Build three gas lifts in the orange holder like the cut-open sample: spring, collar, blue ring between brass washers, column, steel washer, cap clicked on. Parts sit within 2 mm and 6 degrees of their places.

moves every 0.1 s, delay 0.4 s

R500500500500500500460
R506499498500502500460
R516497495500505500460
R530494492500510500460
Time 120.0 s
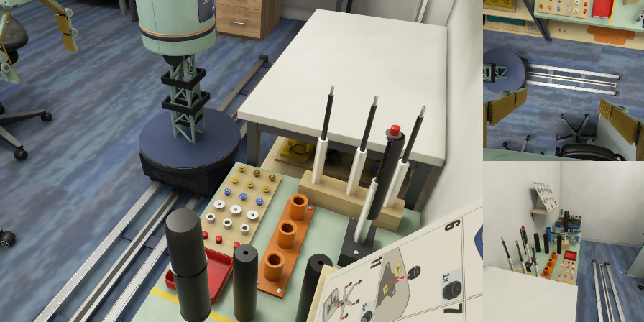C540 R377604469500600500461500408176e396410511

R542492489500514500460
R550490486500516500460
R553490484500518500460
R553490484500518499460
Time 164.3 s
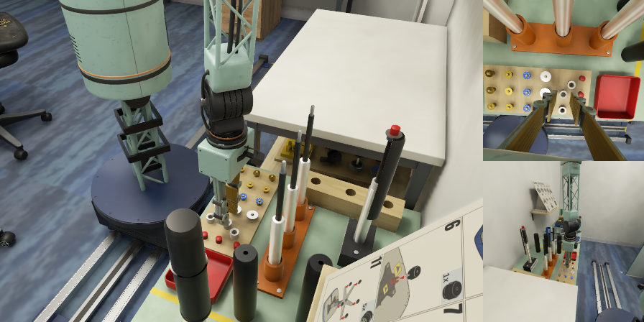C540 R489680417499600500453500412036e492477414

hold
hold
R500500501
hold
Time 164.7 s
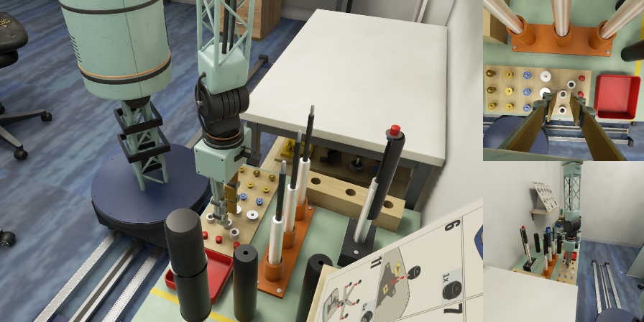C540 R489680417500600500453500411036e491477414

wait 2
R499505500
R499510500
R500514500
R500513500
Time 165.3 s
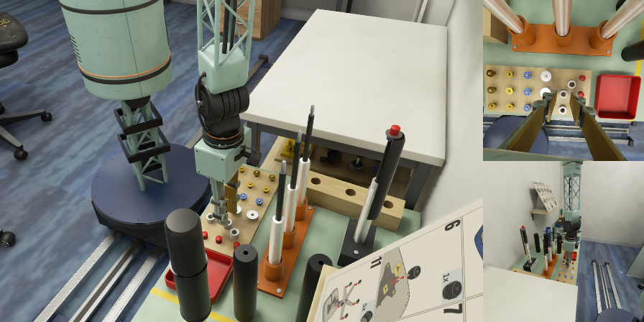C540 R489680417500600500453500412036e491477414

R500512500
R500510500500500500500
R500506500
R500502500
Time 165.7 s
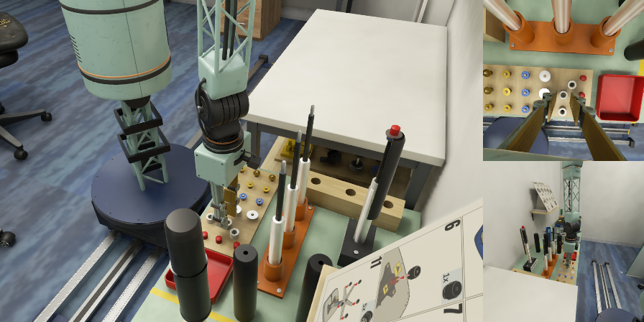C540 R489684417500600500453500411036e492482413

hold
hold
R500500500500500500481
hold
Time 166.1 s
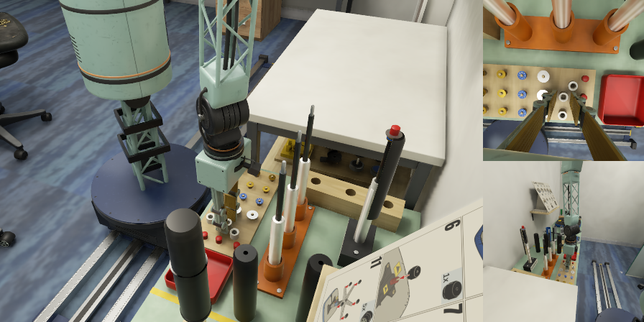C540 R489687417500600500453500411036e492485412

hold
hold
hold
hold
R500498500500500500492
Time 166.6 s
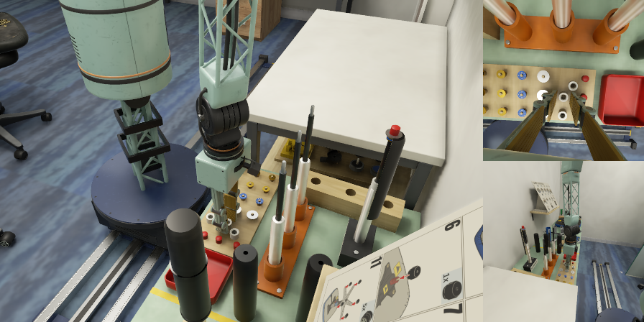C540 R489687417500600500453500411025e492485412

R500490500
R501480499
R503467495
R505458491
R507452487
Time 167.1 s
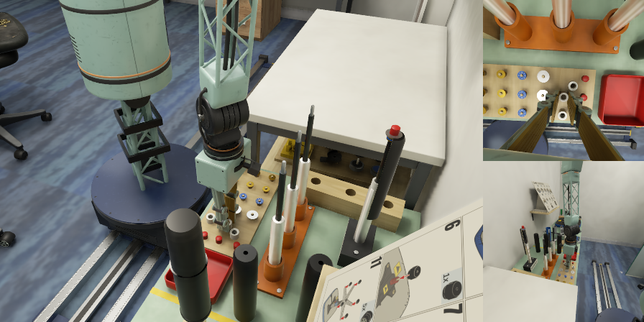C540 R489686417500600500453500411023e492483412

R509450483501499501500
R510450482501498501500
R511450481501498500500
R511451481500498500500
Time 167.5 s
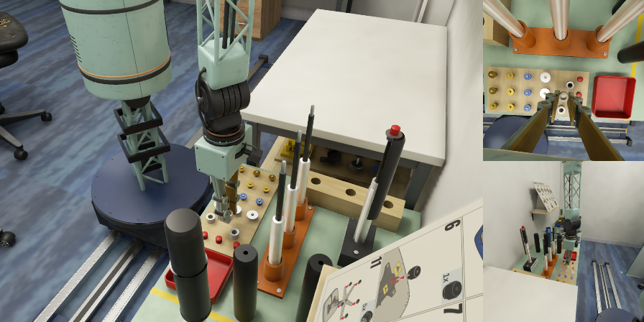C540 R491672415500600499453499411023e489467417

R511451480
R510451480500498500500
R510451480501498500500
R511451481501498501500
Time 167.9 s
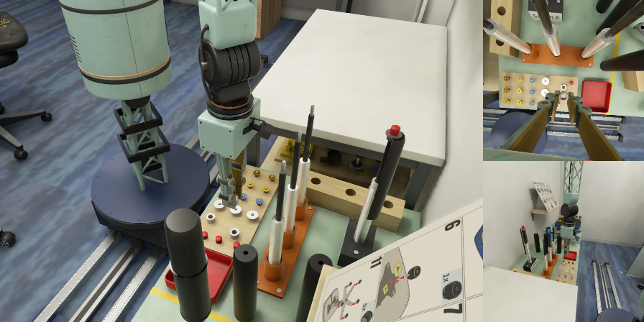C540 R495651407500600500455500410023e485447424

R511451481
R511451480500498500500
R512451480500498500500
R515453479500498500500
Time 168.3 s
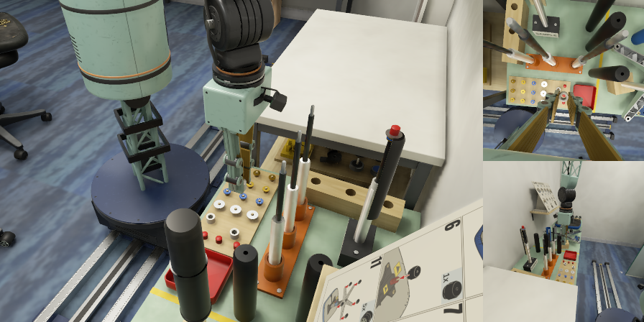C540 R500627398500600500458500409023e479431432

R518456478
R522467478500499500500
R526479480
R525493485
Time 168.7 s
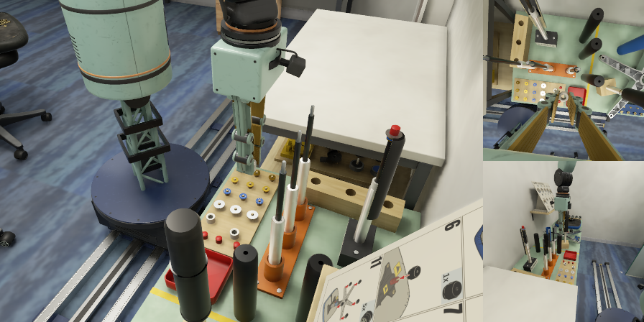C540 R504609391500600500460500408023e475419440

R519502491
R511505495
hold
hold
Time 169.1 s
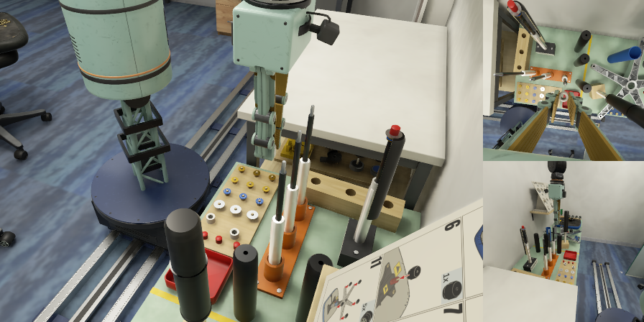C540 R514596382499600501461500408023e477418442

hold
R500506500
R500512500
R500515500
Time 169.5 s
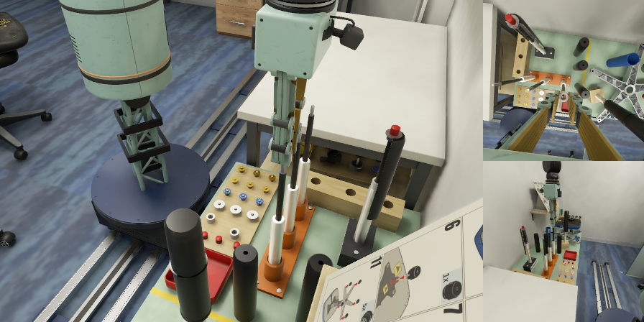C540 R518597381500600500461500408023e478419442

R500514501
R500514501
R500516500
R500517500
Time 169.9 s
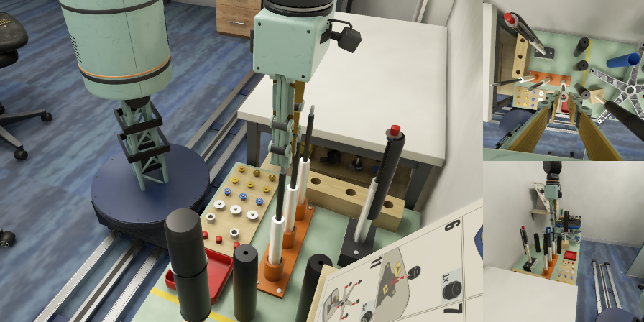C540 R518601381500600500461500408023e479422440

R500520500
R500530500
R500539500
R500544500
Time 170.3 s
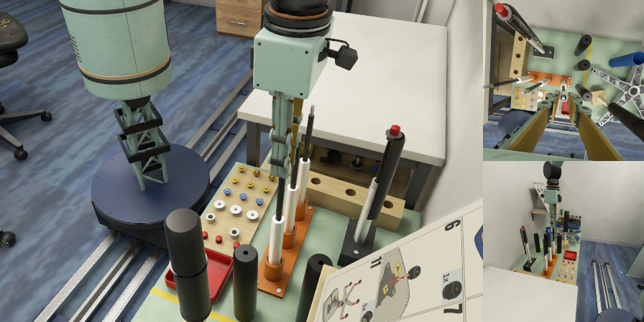C540 R518607381500600500461500408023e481426437

R500543500
R500536500
R500530500
R500520500
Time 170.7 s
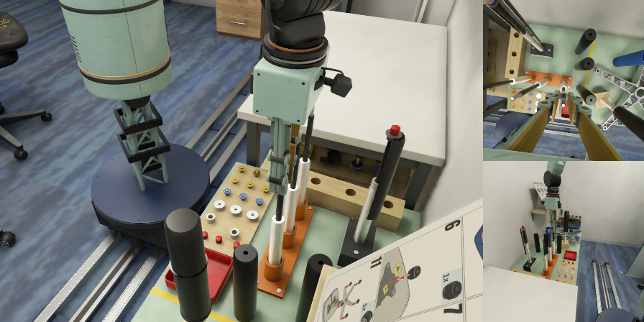C540 R518623381499600501461501408023e485437431

R500513500
R500506500
hold
hold
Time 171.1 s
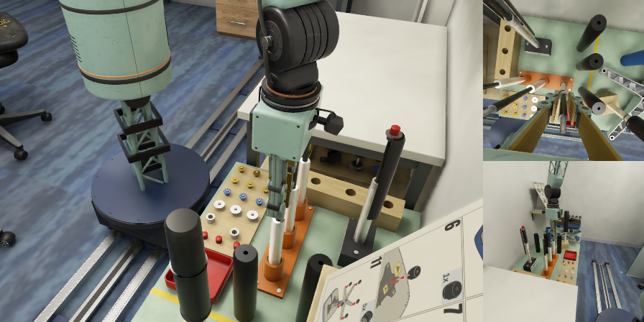C540 R517635381500600501461500408023e488447427

hold
R500500500500500500511
hold
hold
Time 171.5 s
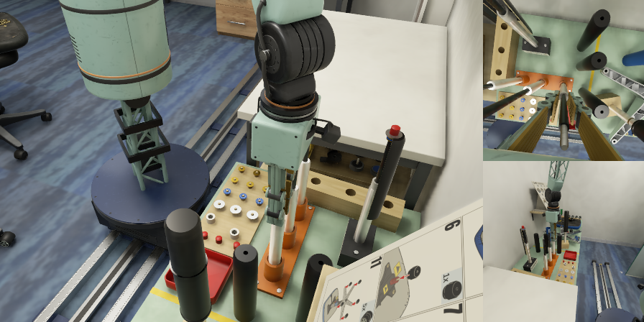C540 R518637381500600500461500408023e488448426

hold
R499500500
R491499504
R481499508
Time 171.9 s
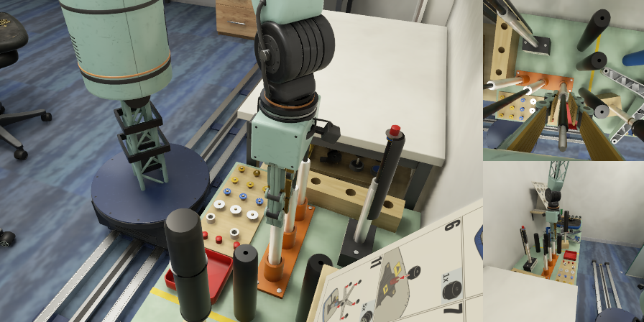C540 R518637381500600500461500408034e488448426

R470501515
R465506521500501500500
R468515527500506500500
R475523528501512501500
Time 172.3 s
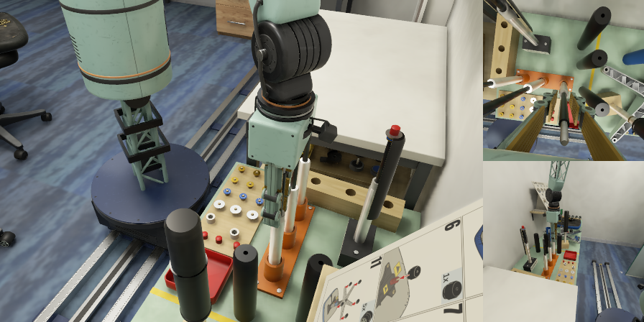C540 R512637383500600500461500408034e487446426

R482531529501516501500
R488533528501518501500
R492536526501518501500
R494538522500518501500
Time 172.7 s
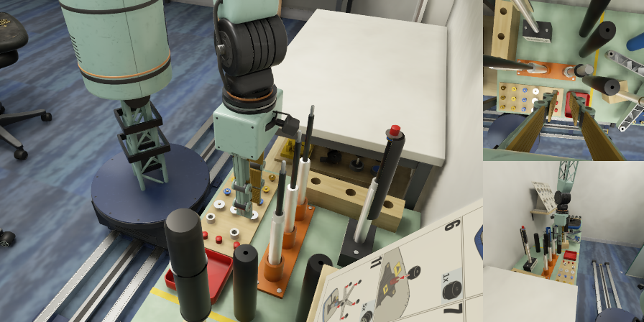C540 R501643393501600500453500412034e482446424

R494540518500518500500
R495541515500518500500
R497542510500518500500
R498540507500517500500
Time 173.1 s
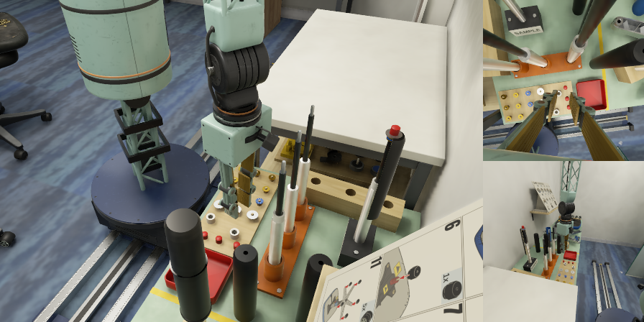C540 R496658404500600500432500427034e487457420

R499533504500513500500
R499522502500509500500
R500510500
R500503500
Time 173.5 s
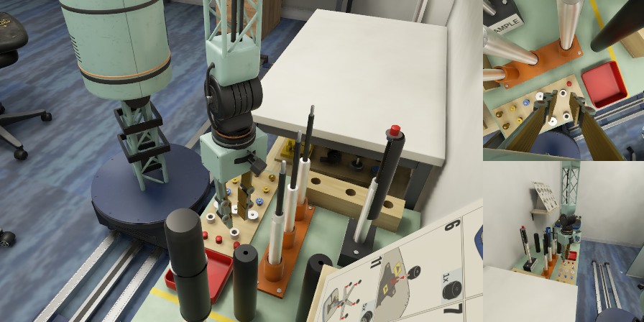C540 R495676408500600500415500447034e491473415

hold
hold
R500506500500500500496
R499511500
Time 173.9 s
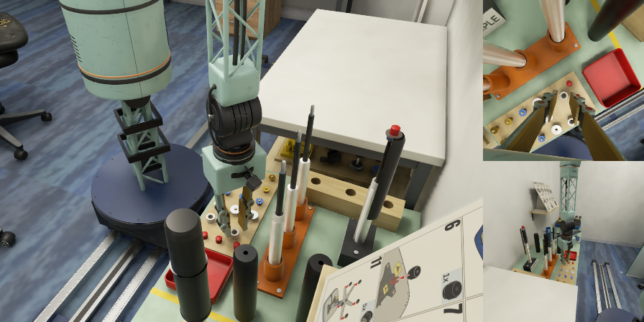C540 R495682409499600501411500455034e492479414

R499514500
R499512500
R500507500499500499500
hold
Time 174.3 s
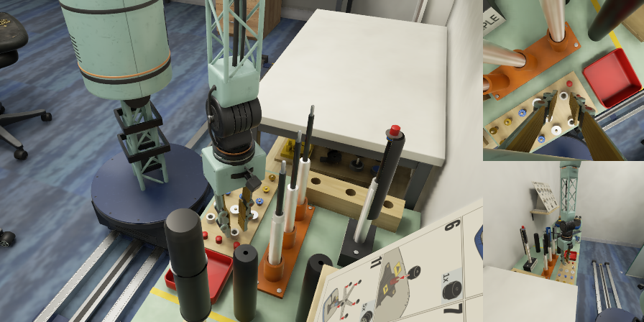C540 R495684409499600501411500455030e492482413

hold
hold
R500500500500500500487
hold
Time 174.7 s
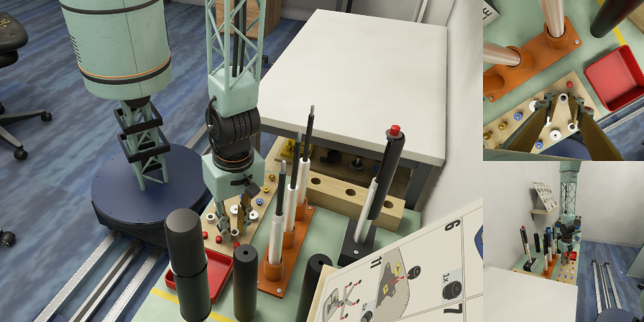C540 R494687409500600500411500455030e492485412

hold
hold
R500498500
R500490500500500500492
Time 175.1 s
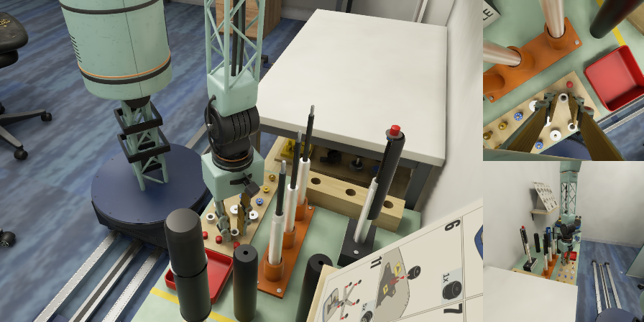C540 R495687409500600500411500455023e492485412

R501478500
R504463500500498500500
R508453500501495501500
R511446499501491501500
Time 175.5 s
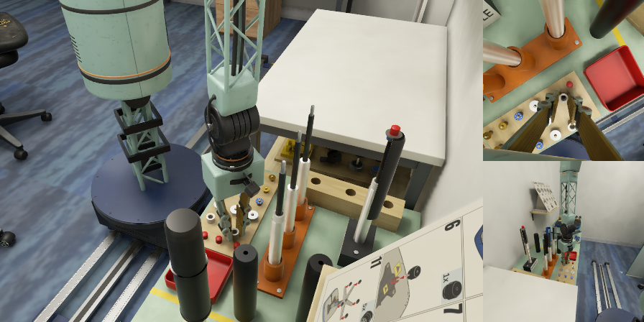C540 R495686409500600500411500455023e492483413

R513444499501487501500
R514444499501486501500
R515445500501485501500
R516445499501485501500
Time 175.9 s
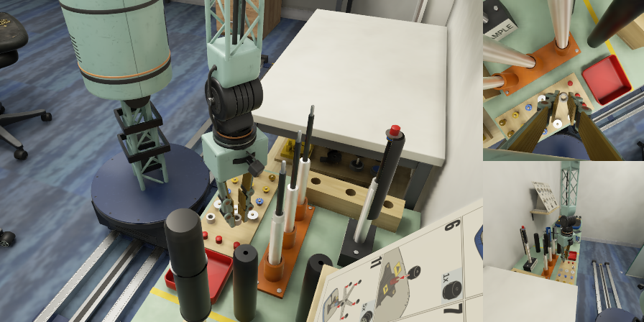C540 R497667409501600499414500448023e491465419

R516445499501485500500
R516445499501485500500
R516444499501485500500
R516444499501485501500
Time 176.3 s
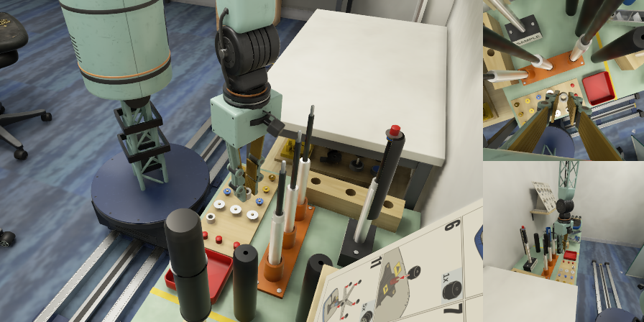C540 R503644409500600499427499431023e490444430

R516445499501485501500
R518446498501485500500
R521449496501486500500
R527459493501490500500
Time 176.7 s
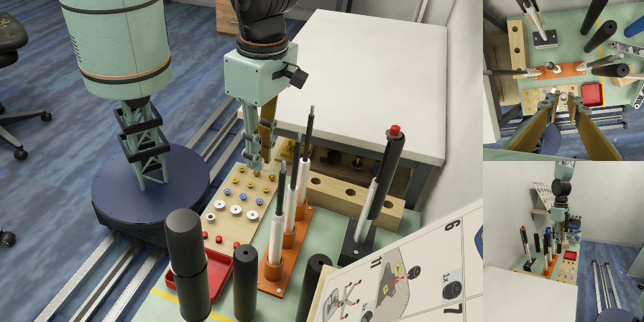C540 R511617408500600499446499416023e486425442

R531472491
R528489491
R521500492
R512504494
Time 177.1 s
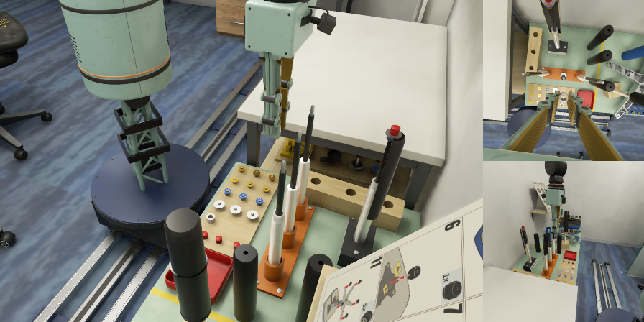C540 R520598406500600499461500408023e483412453

hold
hold
hold
R501506500
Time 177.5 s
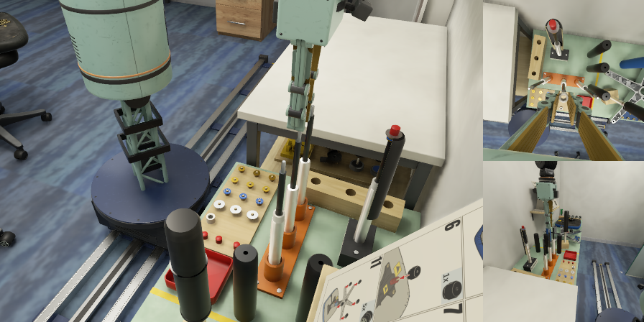C540 R528597404499600500461500408023e487414454

R501512500
R500515500
R500514501
R500514501
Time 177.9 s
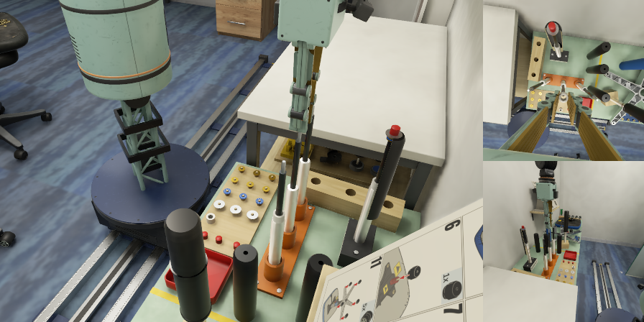C540 R528597404500600500461500408023e487414454

R500515500
R500517500
R500521500500500500500
R500530500
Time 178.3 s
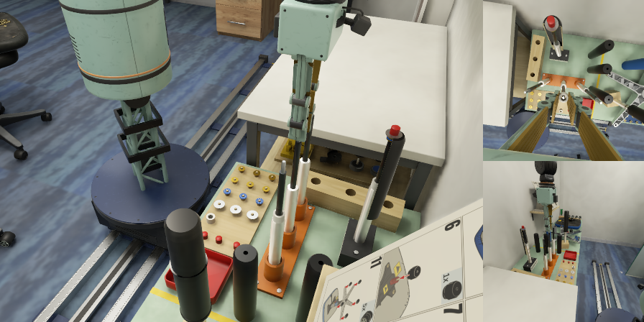C540 R528604404500600500461500408023e489418451

R500538500
R500543500
R500543500
R500538500
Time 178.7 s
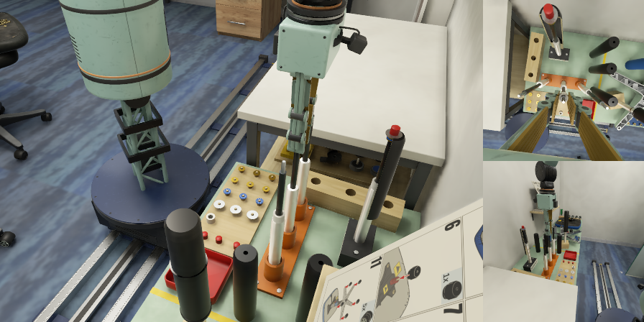C540 R528613404500600500461500408023e492425447

R500530500
R500520500
R500513500
R500506500
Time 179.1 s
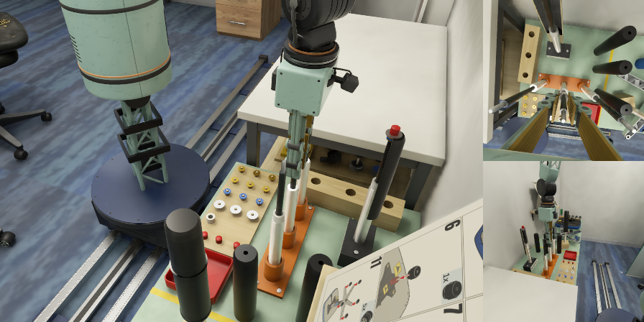C540 R528631404499600501461500408023e498438440

hold
hold
hold
R500500500500500500513
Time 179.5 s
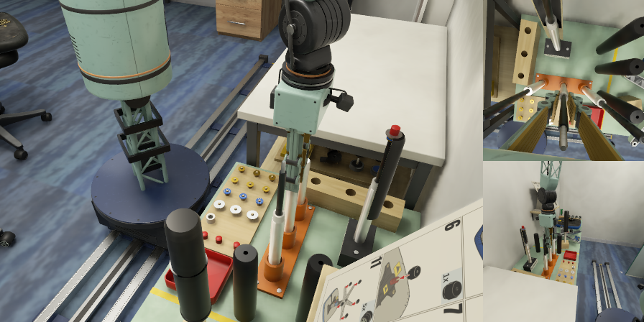C540 R528637404500600500461500408023e500443438

hold
hold
hold
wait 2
R495500502
